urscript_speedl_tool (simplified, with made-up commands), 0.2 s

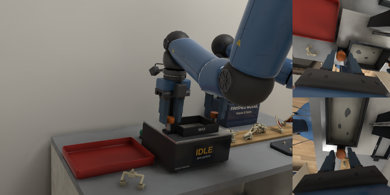R 249 271 918, 0 100 0, -71 0 70, 40. L 93 270 831, 0 100 0, 87 0 50, 40. Base. Camera 420, 2 24 97, 100 -7 0

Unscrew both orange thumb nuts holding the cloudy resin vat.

right: speedl(in_tool([0.000, 0.000, 0.000, 0.00, 0.00, 0.00]), a=5)
right: rq_move(254)
left: speedl(in_tool([0.003, -0.001, 0.002, 0.00, 0.00, 0.00]), a=5)
left: rq_move(255)
set_base([0.000, 0.000, 0.00])
